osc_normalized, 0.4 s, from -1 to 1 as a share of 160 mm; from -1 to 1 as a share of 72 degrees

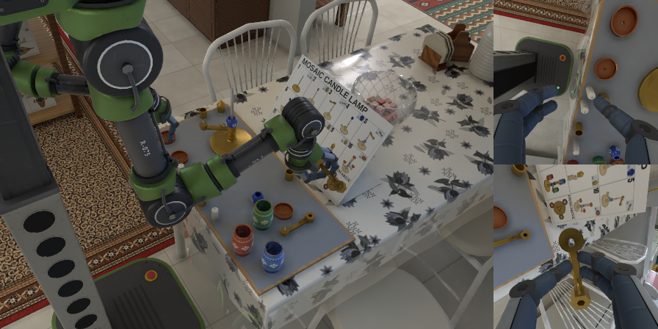R 546 -273 1016, 68 -7 -73, 73 -9 68, 6, tips 0 -12 145, 12 10 146, -12 11 146. L 264 140 919, -1 0 -100, 99 11 -1, 49, tips 0 33 145, 12 -32 147, -12 -33 147. Base. Camera -96 -844 1892, 39 57 -72, 84 -54 3

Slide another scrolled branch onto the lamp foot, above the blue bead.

[-0.002, 0.088, 0.136, -0.177, -0.009, 0.235, 1.00, 0.000, 0.000, 0.000, 0.000, 0.000, 0.000, 0.000, 0.000, 0.000, 0.000, 0.000, 0.000, 0.000, 0.000, 0.000, 0.22, 0.000, 0.000, 0.000, 0.000, 0.000, 0.000, 0.000, 0.000, 0.000, 0.000, 0.000, 0.000]
